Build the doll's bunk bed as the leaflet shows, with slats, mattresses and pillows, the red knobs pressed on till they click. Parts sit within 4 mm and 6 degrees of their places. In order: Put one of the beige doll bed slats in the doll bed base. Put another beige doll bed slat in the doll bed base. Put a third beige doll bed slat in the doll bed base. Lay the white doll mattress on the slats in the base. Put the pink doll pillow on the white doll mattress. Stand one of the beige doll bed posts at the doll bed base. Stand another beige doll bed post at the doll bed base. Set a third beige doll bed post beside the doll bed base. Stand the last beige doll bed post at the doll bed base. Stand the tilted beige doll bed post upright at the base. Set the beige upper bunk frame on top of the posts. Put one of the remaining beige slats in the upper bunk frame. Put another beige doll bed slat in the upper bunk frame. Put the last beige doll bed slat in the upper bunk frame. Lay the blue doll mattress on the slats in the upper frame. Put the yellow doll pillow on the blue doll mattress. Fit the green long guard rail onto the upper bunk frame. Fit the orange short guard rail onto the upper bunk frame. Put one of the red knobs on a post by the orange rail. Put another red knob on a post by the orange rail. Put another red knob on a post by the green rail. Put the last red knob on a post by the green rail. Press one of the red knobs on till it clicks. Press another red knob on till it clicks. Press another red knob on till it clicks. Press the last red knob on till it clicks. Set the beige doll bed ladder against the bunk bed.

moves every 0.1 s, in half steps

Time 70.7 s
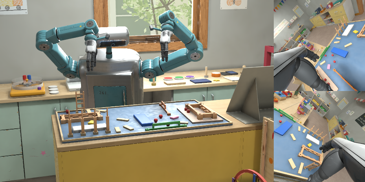C514 R440588743500600500493500400096t515488623i521606624m504606625e371557778 L533577742500600500507500600096t515512623i521394624m504394625e581577794

hold
R500502500 L500502500
Re498496501 Le504496505
R499502498e497488503 Le505490509
Re495482504 L500502500e508484515
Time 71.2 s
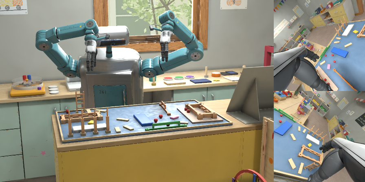C514 R440588742500600500493500400096t515488623i521606624m504606625e371556778 L533577742500600500507500600096t515512623i521394624m504394625e582576795

R500502500e495480504 Le509482516
Re497478505 Le509480519
Re497476505 Le509478519
Re497476505 L500500500e507478517
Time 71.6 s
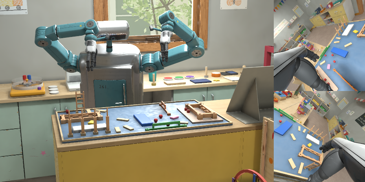C514 R440588742500600500493500400096t515488623i521606624m504606625e370552779 L533577742500600500507500600096t515512623i521394624m504394625e584572799

R500500500e497478505 L500498500e506480516
R500500500e498482504 Le506484513
R500498500e498486504 L500498500
hold
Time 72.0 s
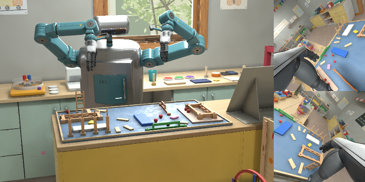C514 R440588742500600500493500400096t515488623i521606624m504606625e369547780 L533577742500600500507500600096t515512623i521394624m504394625e585569802

L500500500
hold
hold
hold
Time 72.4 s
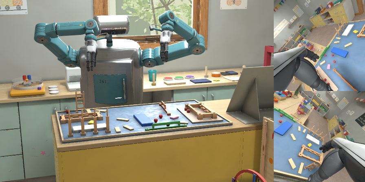C514 R440588742500600500493500400096t515488623i521606624m504606625e369547780 L533577742500600500507500600096t515512623i521394624m504394625e585569802

hold
B500501501
B503506508
B508516522
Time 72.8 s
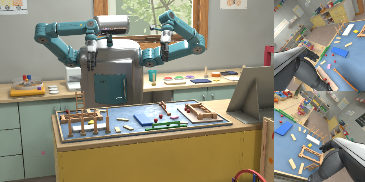C514 R441588742500600500494500400096t515488623i521606624m504606625e371547779 L535577743500600500506500600096t515512623i521394624m504394625e587569802

B514528537
B518538550
B521546560
B523551566
